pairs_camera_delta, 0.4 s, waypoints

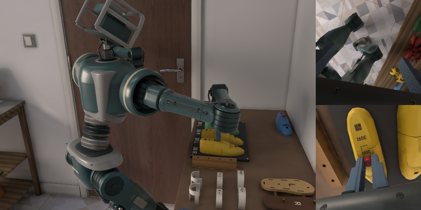R 264 139 1365, 5 94 35, 22 -35 91, 12. L -96 -53 1580, 5 93 36, 99 0 -13, 110. Base. Camera 716, -4 -93 -36

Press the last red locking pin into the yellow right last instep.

R: position x=+0 y=+4 z=+1 rotation rx=-0.2 ry=-0.1 rz=+0.4 grip=-12 | L: position x=+1 y=+0 z=+0 rotation rx=+0.0 ry=+0.0 rz=+0.1 | base forward=+0 left=+0 turn_left=+0.0
